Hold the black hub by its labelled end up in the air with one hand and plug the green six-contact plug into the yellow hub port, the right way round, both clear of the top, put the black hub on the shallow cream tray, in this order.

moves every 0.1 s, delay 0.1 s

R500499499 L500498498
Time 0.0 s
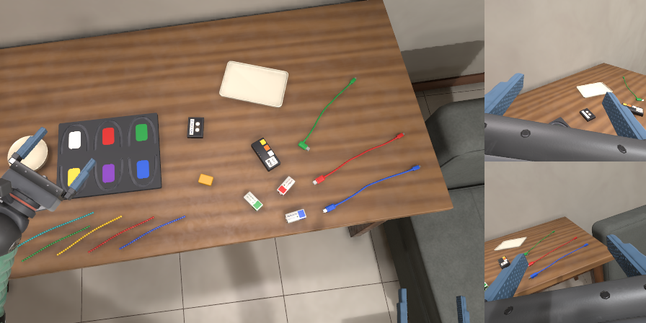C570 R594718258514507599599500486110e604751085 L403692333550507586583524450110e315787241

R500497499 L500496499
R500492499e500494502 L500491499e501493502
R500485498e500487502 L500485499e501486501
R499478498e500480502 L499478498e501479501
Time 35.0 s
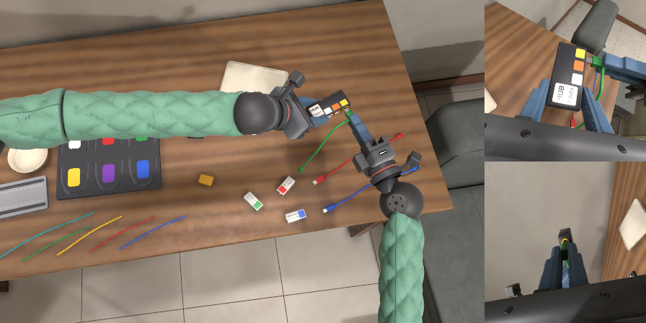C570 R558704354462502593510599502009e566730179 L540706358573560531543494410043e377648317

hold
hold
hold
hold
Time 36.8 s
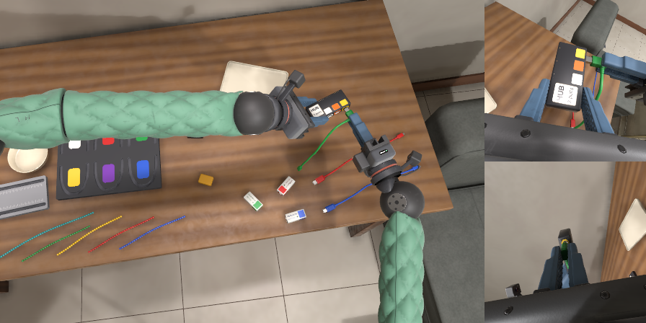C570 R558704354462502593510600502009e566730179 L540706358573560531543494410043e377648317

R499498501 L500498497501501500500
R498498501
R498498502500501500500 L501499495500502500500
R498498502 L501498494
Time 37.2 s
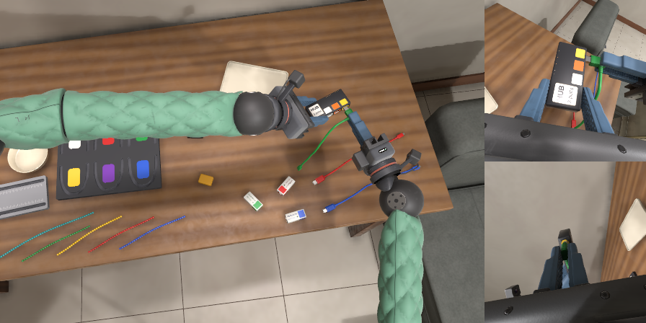C570 R558704355462502593510600501009e566730180 L540706359573560532543495410043e377648317

R498498502 L502498494499503500500
L502498493
hold
R498498501
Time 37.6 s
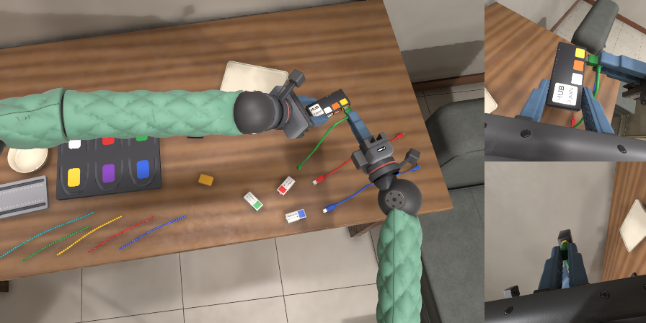C570 R558704355463502593510599501009e565729181 L540706359573560531543494410043e377648317

hold
hold
hold
hold
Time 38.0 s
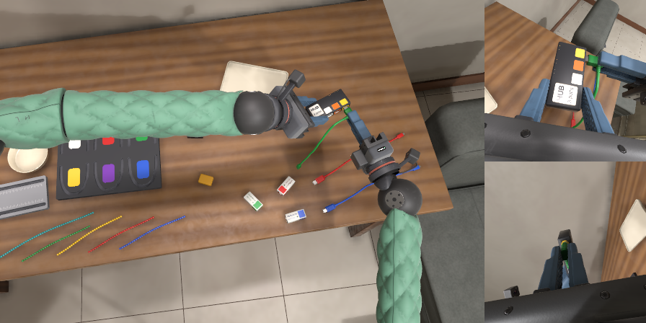C570 R557704356463502593510599501009e565729181 L540706359573561531543494410043e377648317

hold
hold
hold
R498498502499500499500
R497498503 L502498493500504499500
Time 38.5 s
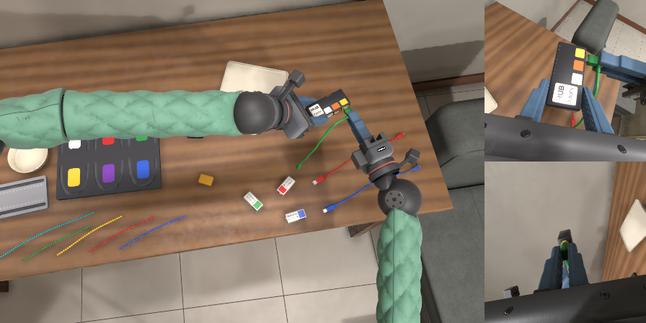C570 R557704356463502593510599501009e565729181 L540706359573561531543494410043e377648317

R497498504 L502498492
R496499505499500500500 L503499491500505500500
R496498506 L504498489500506500500
R496498506 L504498488499507499500
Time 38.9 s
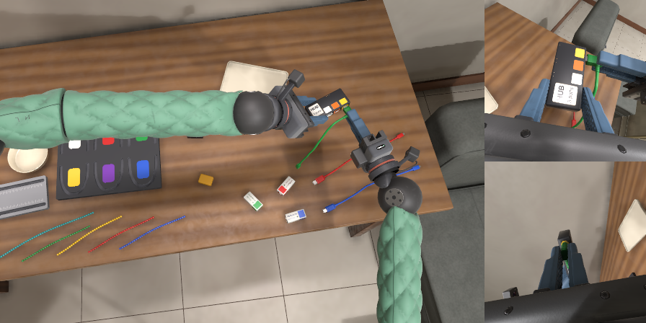C570 R557704356463504593511599500009e566728181 L540706359573560532544494410043e377648317

L504498488
hold
R496498503
R496498503
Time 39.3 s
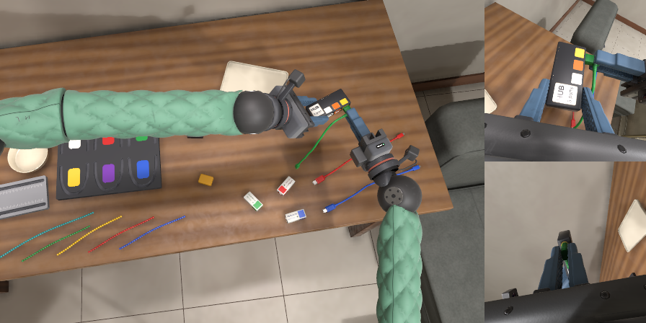C570 R557704357463504593511599500009e565728182 L540706359574560531543494410044e377648317

R498498501 L502498492500504500500
R499498498 L501498494500501500500
R500498497 L500498497500499500500
R501497496 L499498500500498500500
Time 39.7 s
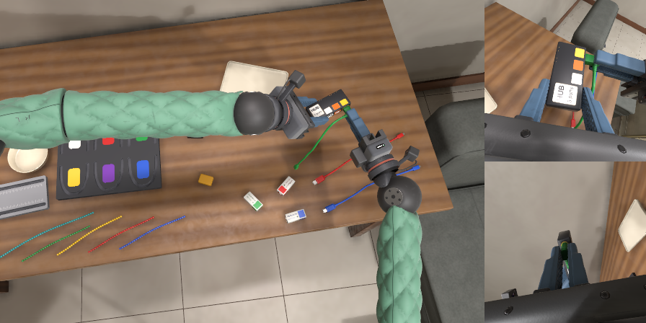C570 R557704357463504593511599500009e566728182 L540706358573560531543494410044e377648317

R501497496501500500500
hold
L498499501
hold
